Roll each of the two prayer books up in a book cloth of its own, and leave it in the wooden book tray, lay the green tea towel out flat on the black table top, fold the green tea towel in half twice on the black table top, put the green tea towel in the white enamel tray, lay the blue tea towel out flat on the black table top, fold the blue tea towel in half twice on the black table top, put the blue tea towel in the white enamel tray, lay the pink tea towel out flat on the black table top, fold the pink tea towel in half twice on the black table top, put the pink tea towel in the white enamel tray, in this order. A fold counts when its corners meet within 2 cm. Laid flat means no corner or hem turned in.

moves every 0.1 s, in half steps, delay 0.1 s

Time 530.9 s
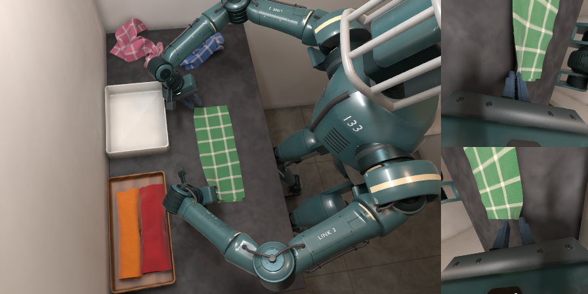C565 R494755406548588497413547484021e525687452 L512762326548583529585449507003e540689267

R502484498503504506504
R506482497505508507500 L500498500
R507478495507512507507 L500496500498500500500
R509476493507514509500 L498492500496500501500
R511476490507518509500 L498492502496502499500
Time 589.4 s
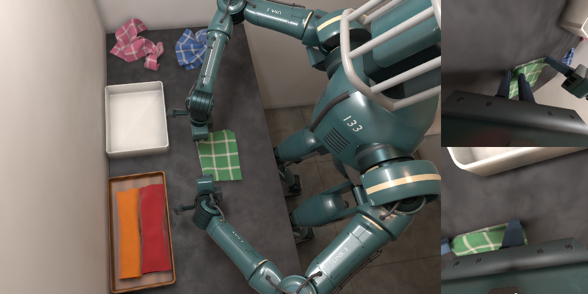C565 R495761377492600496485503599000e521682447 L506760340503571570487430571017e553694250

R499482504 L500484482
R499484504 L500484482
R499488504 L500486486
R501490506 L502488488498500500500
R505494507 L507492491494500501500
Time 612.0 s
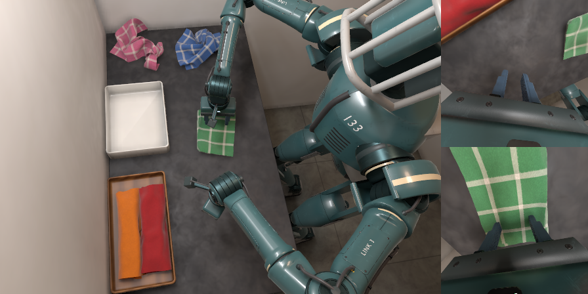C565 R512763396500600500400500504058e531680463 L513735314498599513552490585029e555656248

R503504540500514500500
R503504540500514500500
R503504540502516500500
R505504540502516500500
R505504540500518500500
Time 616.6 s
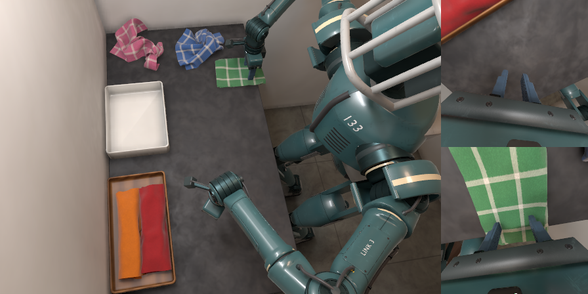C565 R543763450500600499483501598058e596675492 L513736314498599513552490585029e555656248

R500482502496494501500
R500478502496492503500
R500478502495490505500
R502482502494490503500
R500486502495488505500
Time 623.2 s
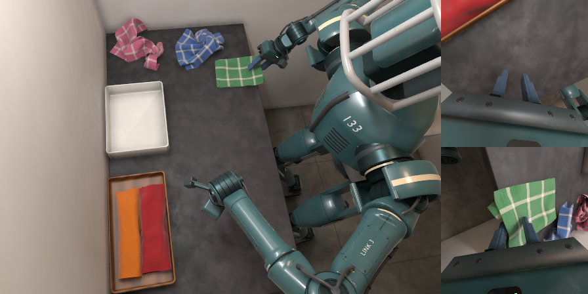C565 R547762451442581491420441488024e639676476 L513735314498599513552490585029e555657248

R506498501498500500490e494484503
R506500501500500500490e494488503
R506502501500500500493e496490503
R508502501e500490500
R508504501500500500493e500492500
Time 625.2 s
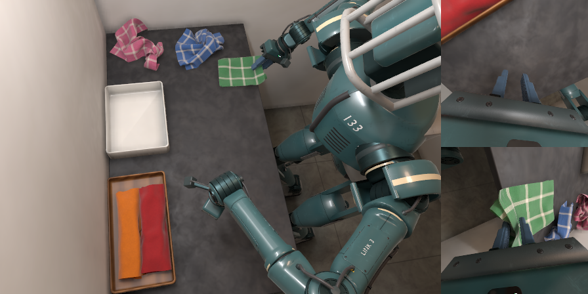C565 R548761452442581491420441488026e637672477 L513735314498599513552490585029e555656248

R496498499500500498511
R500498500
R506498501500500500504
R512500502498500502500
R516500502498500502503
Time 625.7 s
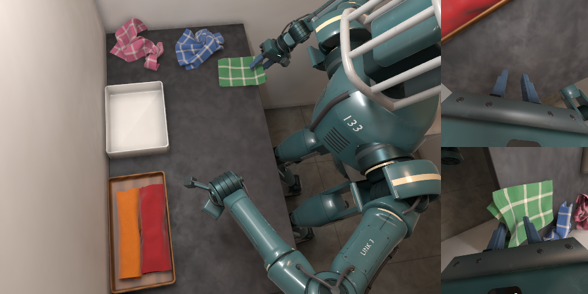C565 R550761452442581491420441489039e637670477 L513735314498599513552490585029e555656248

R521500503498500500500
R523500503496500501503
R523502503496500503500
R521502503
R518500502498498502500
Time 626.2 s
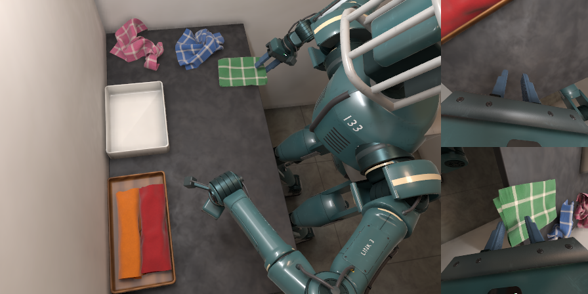C565 R555761453440580489421440490043e640666474 L513735314498599513552490585029e555656248

R514500502498498502504
R512502502499500504500
R510502503499500506503
R508502501499500508500
R508502501499500508500
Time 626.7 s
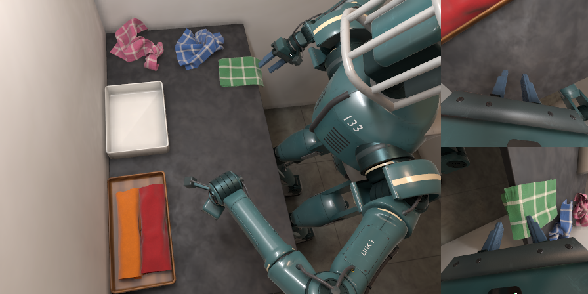C565 R558761453437576487424436490050e644665471 L513735314498599513552490585029e555656248

hold
R502500500
Re494498503
hold
Re493496505
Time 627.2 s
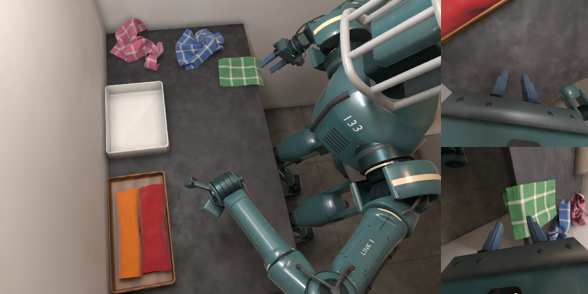C565 R559762453435575487425434490050e644665470 L513736314498599513552490585029e555657248

hold
Re495496505
hold
R502502500e495496505
Re493496505
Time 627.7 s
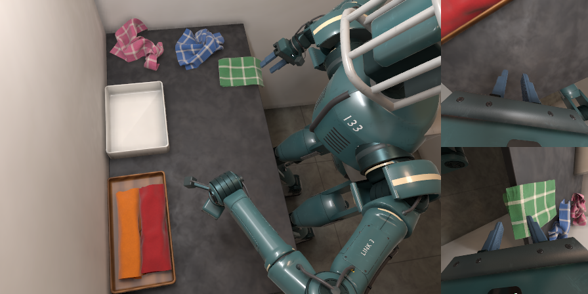C565 R559762453435575487426434490050e643664471 L513735314498599513552490585029e555656248

hold
Re493496505
hold
Re493496505
Re489494508
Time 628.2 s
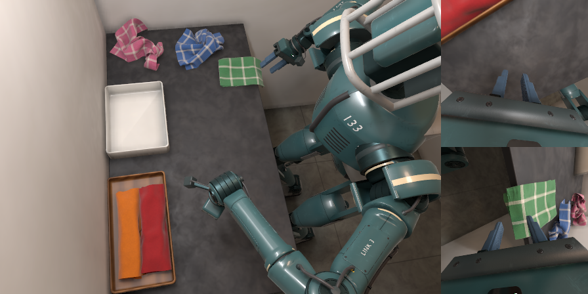C565 R559762453435575487426434490050e641663473 L513735314498599513552490585029e555657248

R500500500
Re489494508
hold
Re483490510
Re480488513
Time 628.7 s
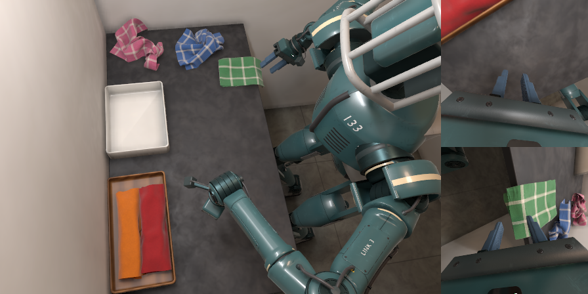C565 R559762453435575487426434490050e638661475 L513736314498599513552490585029e555657248

R500500500e476486515
Re472488516
Re464484519
Re457482522
R502500500e445478526
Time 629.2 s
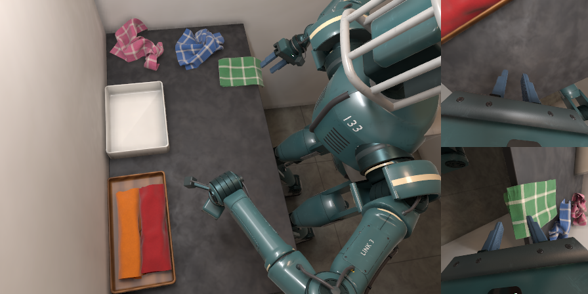C565 R559762453435575487426434490050e629657480 L513736314498599513552490585029e555657248

Re437478527
Re433482525
Re432486521
R500500502e434488517
R500500502500502500503e439492514
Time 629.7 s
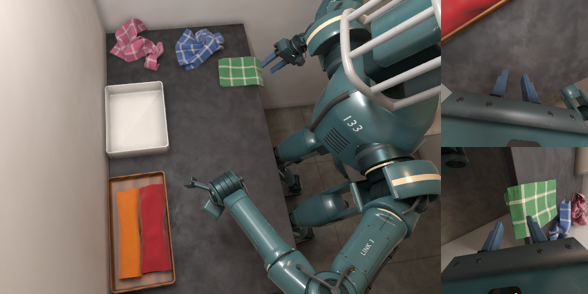C565 R559762453435575487426433490050e611652486 L513736314498599513552490585029e555657248

R504502501501502506500e463504511
R506504501500502512504e485514510
R508504501498500516500
R508502501498500516500e479526511
R508502501498500518500e466528515
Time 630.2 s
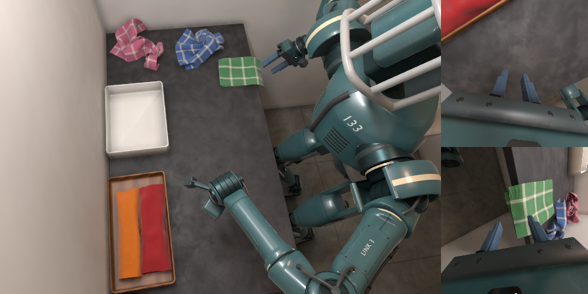C565 R561762454426566487435425492054e604656488 L513735314498599513552490585029e555656248

R508502501498500518504e456538514
R506502501497500521500e449548513
R506504501497502521500e445552514
R506504501499502520500
R504502501499500522503
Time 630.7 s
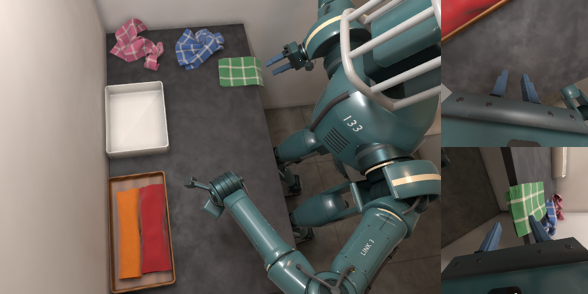C565 R563763454416552486449414494058e591668492 L513735314498599513552490585029e555656248

R504502501499500522500
R504504501499502520500
R504504501498502518500
R504502501498502518500
R504502501498502516500e483550490
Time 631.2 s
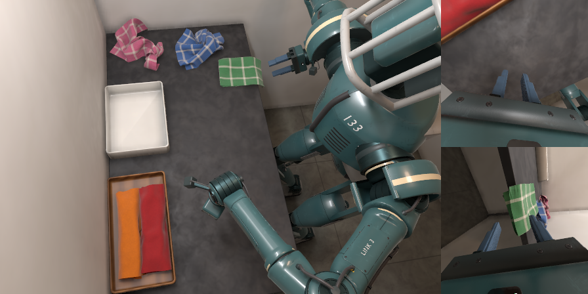C565 R564764454407534486466406496061e579686490 L513735314498599513552490585029e555656248

R502504500498500516503
R502502500498500514500
R502500500498500512504e501528494
R502502500499502508500
R502502500501502506500
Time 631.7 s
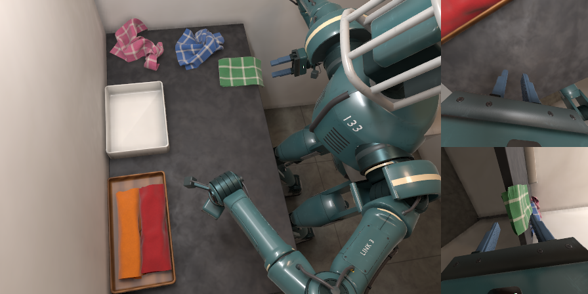C565 R565764454404523486477403497065e577695488 L513735314498599513552490585029e555657248

R500500500501500504500
hold
hold
R496502499
R488504498e506492503
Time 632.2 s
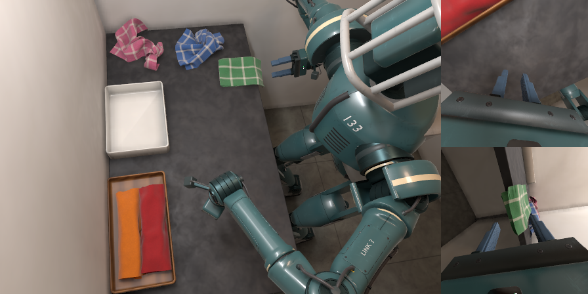C565 R565765454403521486479402497065e577696488 L513735314498599513552490585029e555657248

R482506498e506492503
R482506498e506492503
R477506497
R477506497
R475506497
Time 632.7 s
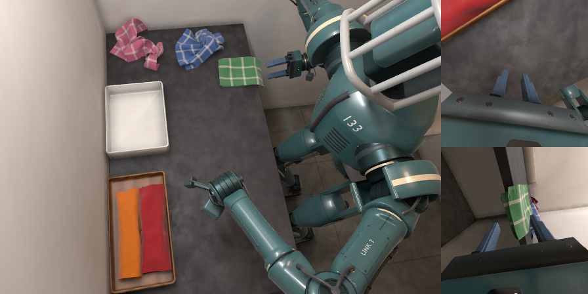C565 R558766453403521486479402497065e578694489 L513735314498599513552490585029e555657248

R475506497
R477506495
R479506497e506496501
R481506496e508494503
R482506498
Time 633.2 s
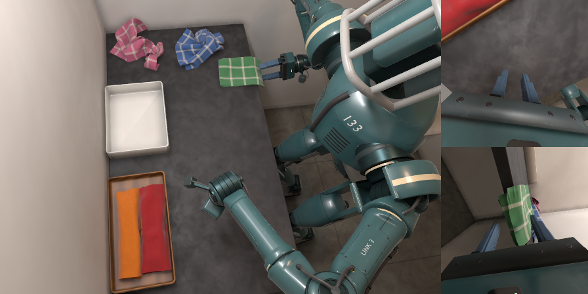C565 R552768452403521485479402497065e579693489 L513735314498599513552490585029e555656248

R482506498
R482506498
R484506498
R485506496
R490504497
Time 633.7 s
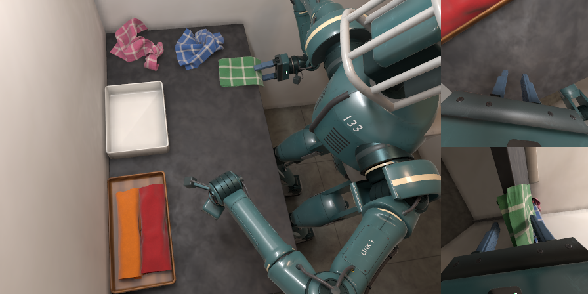C565 R548769452403521485479402497065e578693489 L513735314498599513552490585029e555657248

R492502499
hold
R498500500
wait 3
R500502500
hold
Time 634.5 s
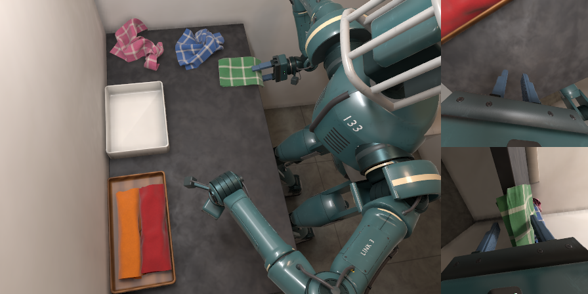C565 R547770452403521485479402497065e578693489 L513735314498599513552490585029e555657248

R500502500
R500502500
R500502500
R500502500
R500502500
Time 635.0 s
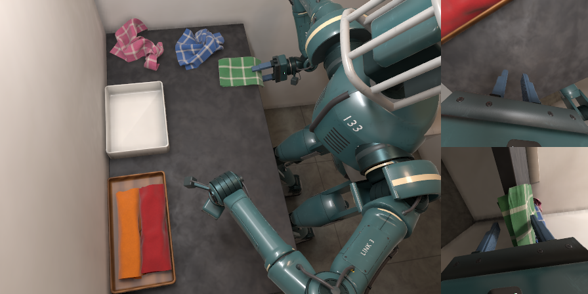C565 R547770452403521485479402497065e578694489 L513735314498599513552490585029e555657248

R500502500
R498502498
R494502499
R492502499
R490502499
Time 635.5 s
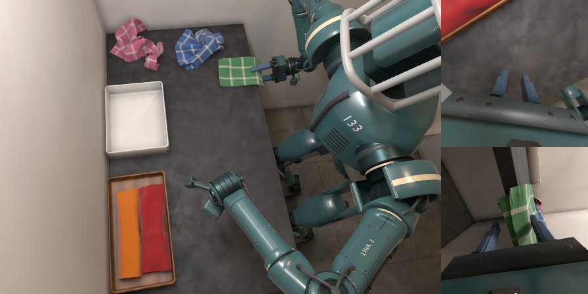C565 R546771451403521486479402497065e578694489 L513735314498599513552490585029e555657248

R490502497
R492502499
R494502499
R494502499
R494502499
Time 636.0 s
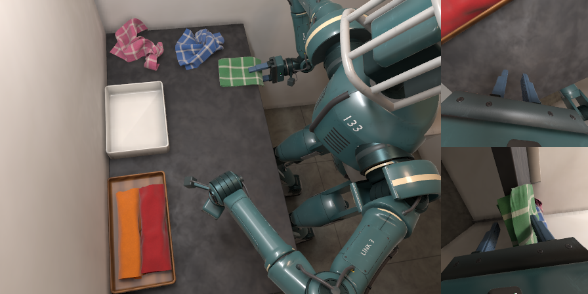C565 R544771451403521486479402497065e577694488 L513735314498599513552490585029e555657248

R496502499
hold
R498502500
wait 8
R500502500
hold
R496502499
R494502499
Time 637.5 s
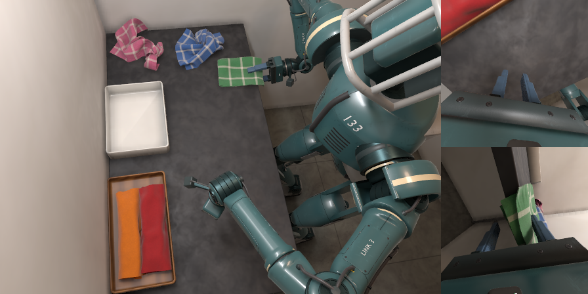C565 R543772451403521486480402497066e577694488 L513735314498599513552490585029e555657248

R492502499
R490502499
R490502499
R490502499
R492502499
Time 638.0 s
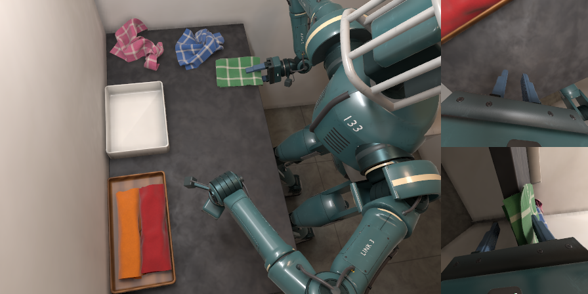C565 R541772451403520485480402497066e577694488 L513735314498599513552490585029e555657248

R494502499
hold
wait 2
R502502502
R504500501
R504500501
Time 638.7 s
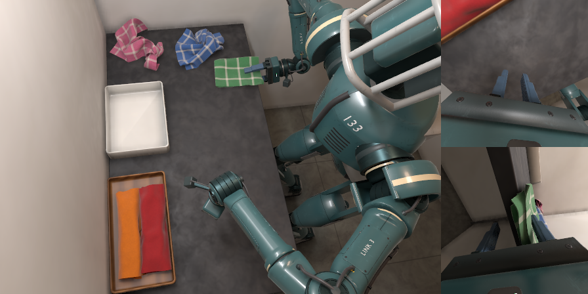C565 R540771450403520485480402497065e577694488 L513735314498599513552490585029e555657248

R506500501
R504496501
R504492501
R502488500
R502488500
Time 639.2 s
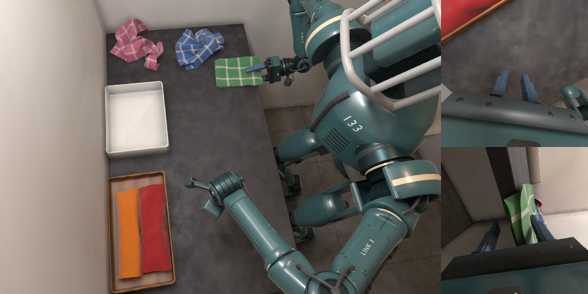C565 R541770451403521486479402497065e577692489 L513735314498599513552490585029e555657248

R506490501
R512494502
R519496504500500502500
R521498503501500504497
R523498503
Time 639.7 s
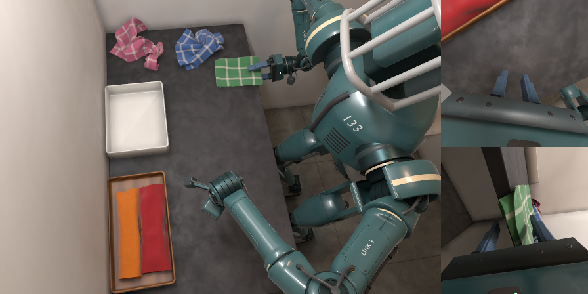C565 R545768451403520486480402497062e578692489 L513735314498599513552490585029e555657248

R523498503500500502500
R518498502
R512496500500498502493
R506494501499500504500
R502492502499500504493
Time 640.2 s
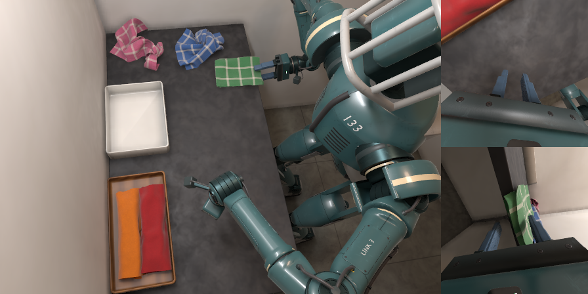C565 R549767452403518485482402497055e579693489 L513735314498599513552490585029e555657248

R500488500501500504500
R500486502501500504496
R500488500
R500490500498500502500
hold
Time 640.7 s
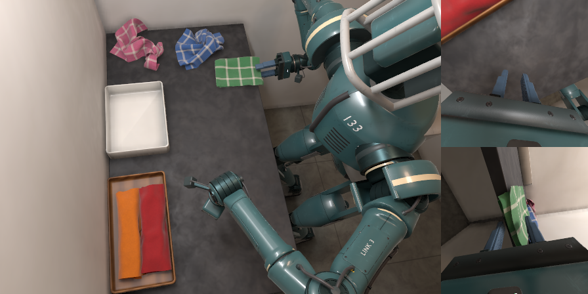C565 R549764452402515485485401498044e579692489 L513735314498599513552490585029e555657248

hold
hold
R502498500
R502494498500500500497
R502492500
R500494500500500502497
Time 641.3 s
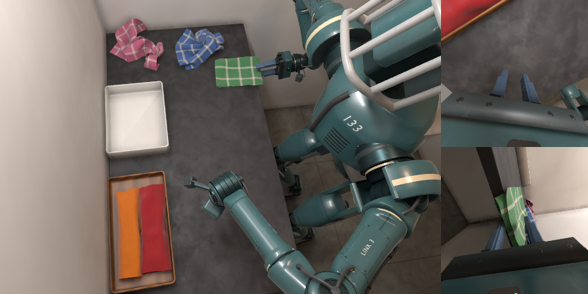C565 R550763452402514485486401498038e579691490 L513735314498599513552490585029e555657248

R502494500
R502494500500500500493
R502494502
R502496500500500500493
R504496499
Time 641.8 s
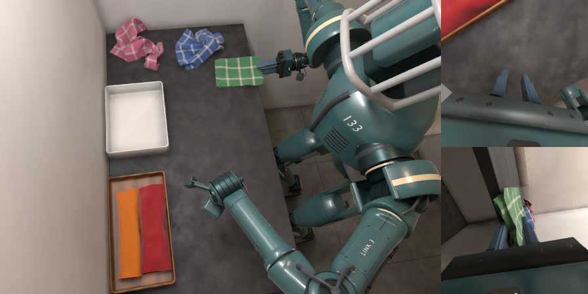C565 R550762452402514485486401498023e579690490 L513735314498599513552490585029e555657248

R504496499500500500496
hold
R500498500
R500498502
hold
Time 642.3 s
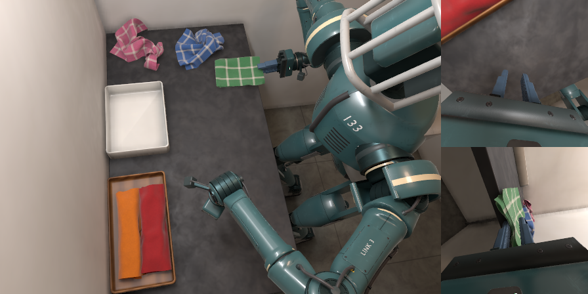C565 R551761452402514485486401498019e580689490 L513735314498599513552490585029e555657248

hold
R500500500
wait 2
R498502498500500500496
R496502499
R496502501500502500496
R498502500
